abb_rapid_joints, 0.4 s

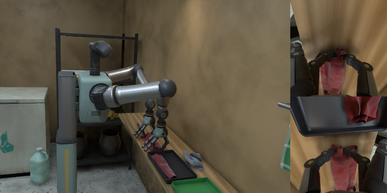R joints 111 36 -125 120 -63 4 -10, 442 -179 18, 0 0 -100, -100 -1 0, 23, tips 0 -22 145, 23 101 131, 0 19 147, -23 102 129. L joints 106 16 -117 112 -63 6 4, 442 47 17, 0 0 -100, 100 0 0, 16, tips 0 19 143, 23 -95 136, 0 -14 145, -23 -93 137. Torso joints 709. Base. Camera -113 -1521 691, 30 93 -23, 95 -30 6
T_ROB_R: MoveAbsJ [110.9,35.6,-124.7,120.3,-62.6,3.9,-10.3], vmax, fine, tool0;
T_ROB_R: g_MoveTo 22.9;
T_ROB_R: Set_thumb [0.0,-21.7,145.0];
T_ROB_R: Set_index [23.0,101.1,130.6];
T_ROB_R: Set_middle [0.0,19.0,146.5];
T_ROB_R: Set_ring [-23.0,102.2,129.5];
T_ROB_L: MoveAbsJ [106.3,15.7,-117.0,111.9,-63.4,6.1,4.3], vmax, fine, tool0;
T_ROB_L: g_MoveTo 15.7;
T_ROB_L: Set_thumb [0.0,19.0,143.4];
T_ROB_L: Set_index [23.0,-95.1,135.6];
T_ROB_L: Set_middle [0.0,-14.4,144.5];
T_ROB_L: Set_ring [-23.0,-93.3,136.8];
Set_torso [709.5];
Set_base [0.0,0.0,0.0];

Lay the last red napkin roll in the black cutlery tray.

T_ROB_R: g_MoveTo 5.4;
T_ROB_R: Set_thumb [0.0,-13.4,142.3];
T_ROB_R: Set_index [23.0,98.9,132.2];
T_ROB_R: Set_middle [0.0,7.0,142.4];
T_ROB_R: Set_ring [-23.0,97.7,133.5];
T_ROB_L: g_MoveTo 6.6;
T_ROB_L: Set_thumb [0.0,14.7,143.2];
T_ROB_L: Set_index [23.0,-98.0,133.2];
T_ROB_L: Set_middle [0.0,-8.5,143.6];
T_ROB_L: Set_ring [-23.0,-96.2,134.5];
Set_base [0.0,0.2,0.0];
